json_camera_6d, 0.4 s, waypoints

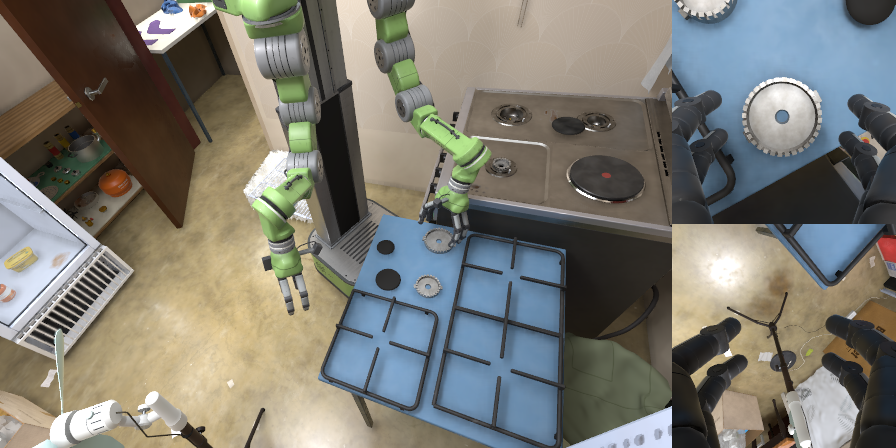R -105 184 881, 12 87 48, 32 43 -85, 69, tips 18 -43 147, 18 42 147, -18 42 147, -18 -42 147. L 317 18 1068, -16 79 59, -60 -56 58, 104, tips 18 60 146, 18 -59 147, -18 -59 147, -18 60 147. Base. Camera 1659, -16 -62 -76
{"right": {"position": [-0.105, 0.184, 0.881], "rotation": [0.941, -0.253, 0.226, 0.318, 0.425, -0.848], "gripper": 0.069, "thumb": [0.018, -0.043, 0.147], "index": [0.018, 0.042, 0.147], "middle": [-0.018, 0.042, 0.147], "ring": [-0.018, -0.042, 0.147]}, "left": {"position": [0.317, 0.018, 1.068], "rotation": [-0.788, 0.263, -0.557, -0.596, -0.555, 0.580], "gripper": 0.104, "thumb": [0.018, 0.060, 0.146], "index": [0.018, -0.059, 0.147], "middle": [-0.018, -0.059, 0.147], "ring": [-0.018, 0.060, 0.147]}, "base": [0.000, 0.000, 0.000]}

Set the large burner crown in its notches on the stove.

{"right": {"position": [-0.105, 0.184, 0.881], "rotation": [0.941, -0.253, 0.227, 0.318, 0.424, -0.848], "gripper": 0.070, "thumb": [0.018, -0.043, 0.146], "index": [0.018, 0.043, 0.147], "middle": [-0.018, 0.043, 0.147], "ring": [-0.018, -0.043, 0.147]}, "left": {"position": [0.313, 0.046, 1.088], "rotation": [-0.784, 0.264, -0.562, -0.601, -0.552, 0.578], "gripper": 0.099, "thumb": [0.018, 0.055, 0.146], "index": [0.018, -0.057, 0.147], "middle": [-0.018, -0.056, 0.147], "ring": [-0.018, 0.057, 0.147]}, "base": [0.000, 0.000, 0.000]}
